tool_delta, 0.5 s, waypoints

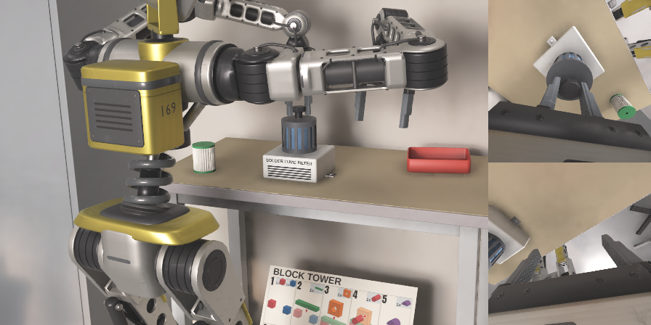R 287 354 1587, -13 98 -12, 68 0 -73, 110. L 118 363 1760, 0 100 0, -98 0 -20, 34. Base. Camera 1373, -1 27 96, 100 4 0

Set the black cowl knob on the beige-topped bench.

R500500500500500500500 L500500498500500503512 B500500500
